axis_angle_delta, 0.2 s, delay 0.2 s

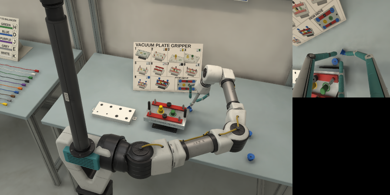R 671 -295 99, 26 28 -92, -56 -73 -39, 33, tips 0 -23 199, 20 12 199, -20 11 199. Base. Camera -538 -441 1246, 69 24 -68, 31 -95 -2

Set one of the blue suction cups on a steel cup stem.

position: 0.9 1.4 -0.5; rotation: -0.80 0.58 0.16 19.7; gripper: 3.3; thumb: 0.0 0.0 0.0; index: 0.0 0.0 0.0; middle: 0.0 0.0 0.0
base: 0.0 0.0 0.0
